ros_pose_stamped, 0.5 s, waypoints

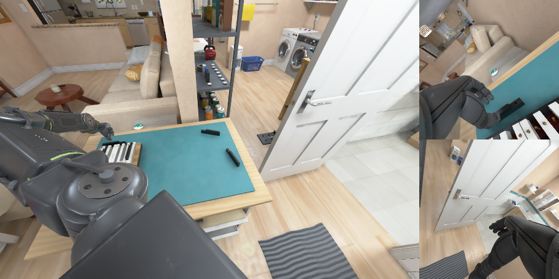R 516 -217 1413, 0 0 -100, 100 0 0, 81, tips 13 -10 103, 18 89 104, 3 90 105, -11 90 102, -24 88 86. L 153 807 902, 0 -1 -100, -51 -86 1, 25, tips 12 -20 104, 18 -58 105, 3 -58 106, -11 -58 102, -23 -60 92. Base. Head 42 46. Camera 110 56 1434, 52 46 -72, 67 -74 0
right_pose: {position: {x: 0.5162, y: -0.2168, z: 1.4132}, orientation: {x: -0.707, y: -0.707, z: 0.001, w: 0.000}}
right_gripper: {position: 0.0806}
right_thumb: {thumb_x: 0.0126, thumb_y: -0.0104, thumb_z: 0.1033}
right_index: {index_x: 0.0177, index_y: 0.0890, index_z: 0.1043}
right_middle: {middle_x: 0.0033, middle_y: 0.0896, middle_z: 0.1053}
right_ring: {ring_x: -0.0105, ring_y: 0.0899, ring_z: 0.1022}
right_little: {little_x: -0.0237, little_y: 0.0878, little_z: 0.0858}
left_pose: {position: {x: 0.1529, y: 0.8067, z: 0.9022}, orientation: {x: 0.965, y: -0.264, z: 0.002, w: 0.003}}
left_gripper: {position: 0.0254}
left_thumb: {thumb_x: 0.0124, thumb_y: -0.0201, thumb_z: 0.1042}
left_index: {index_x: 0.0175, index_y: -0.0581, index_z: 0.1054}
left_middle: {middle_x: 0.0034, middle_y: -0.0580, middle_z: 0.1055}
left_ring: {ring_x: -0.0107, ring_y: -0.0582, ring_z: 0.1021}
left_little: {little_x: -0.0231, little_y: -0.0600, little_z: 0.0922}
base: {forward: 0.0000, left: 0.0000, turn_left: 0.000}
head: {pan: 0.731, tilt: 0.802}

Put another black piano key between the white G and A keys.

right_pose: {position: {x: 0.5174, y: -0.2171, z: 1.4126}, orientation: {x: -0.707, y: -0.707, z: 0.001, w: 0.000}}
left_pose: {position: {x: 0.1530, y: 0.8097, z: 0.8714}, orientation: {x: 0.959, y: -0.283, z: 0.002, w: 0.001}}
left_gripper: {position: 0.0256}
left_thumb: {thumb_x: 0.0123, thumb_y: -0.0200, thumb_z: 0.1041}
left_index: {index_x: 0.0175, index_y: -0.0582, index_z: 0.1054}
left_middle: {middle_x: 0.0034, middle_y: -0.0581, middle_z: 0.1055}
left_ring: {ring_x: -0.0099, ring_y: -0.0581, ring_z: 0.1019}
left_little: {little_x: -0.0231, little_y: -0.0602, little_z: 0.0922}
base: {forward: -0.0001, left: 0.0000, turn_left: 0.000}
